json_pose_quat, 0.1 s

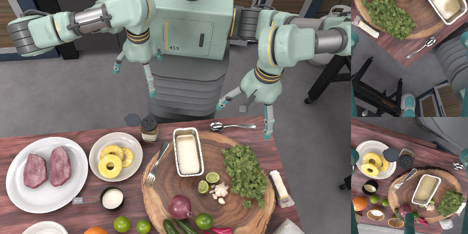R 292 -116 322, 0 0 -100, 0 100 0, 142, tips 0 -82 147, 71 41 147, -71 41 147. L 407 200 362, 0 0 -100, 0 -100 0, 142, tips 0 82 147, 71 -41 147, -71 -41 147. Camera 845 38 1019, -51 -5 -86, -12 99 2
{"right": {"position": [0.292, -0.116, 0.322], "rotation": [0.002, -0.001, -1.000, 0.000], "gripper": 0.142, "thumb": [0.000, -0.082, 0.147], "index": [0.071, 0.041, 0.147], "middle": [-0.071, 0.041, 0.147]}, "left": {"position": [0.407, 0.200, 0.362], "rotation": [0.000, 1.000, 0.000, -0.001], "gripper": 0.142, "thumb": [0.000, 0.082, 0.147], "index": [0.071, -0.041, 0.147], "middle": [-0.071, -0.041, 0.147]}}

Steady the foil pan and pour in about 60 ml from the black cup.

{"right": {"position": [0.291, -0.116, 0.311]}, "left": {"position": [0.406, 0.200, 0.351]}}
